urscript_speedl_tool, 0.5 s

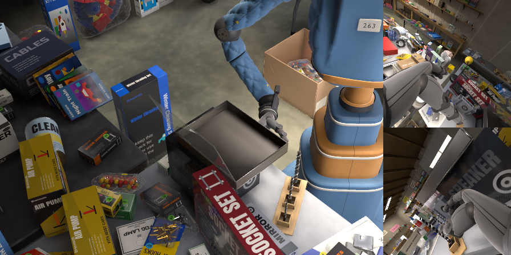R 206 1184 1092, 48 -2 -88, -87 -7 -48, 34, tips 17 22 124, 26 72 125, 6 72 125, -13 40 66. L 571 790 791, -85 50 13, 6 -16 99, 96, tips 17 13 122, 29 -106 124, 6 -107 125, -18 -107 121. Camera 1311, -4 71 70, 100 6 0

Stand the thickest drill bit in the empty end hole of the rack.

speedl(in_tool([0.017, 0.002, -0.032, 0.00, 0.00, 0.00]), a=5) # right
rq_move(165) # right
set_thumb([0.000, 0.000, 0.000]) # right
set_index([0.000, 0.000, 0.000]) # right
set_middle([0.000, 0.000, 0.000]) # right
set_ring([0.000, 0.000, 0.000]) # right
speedl(in_tool([0.000, 0.000, 0.000, 0.00, 0.00, 0.00]), a=5) # left
rq_move(0) # left
set_thumb([0.000, 0.000, 0.000]) # left
set_index([0.000, 0.000, 0.000]) # left
set_middle([0.000, 0.000, 0.000]) # left
set_ring([0.000, 0.000, 0.000]) # left
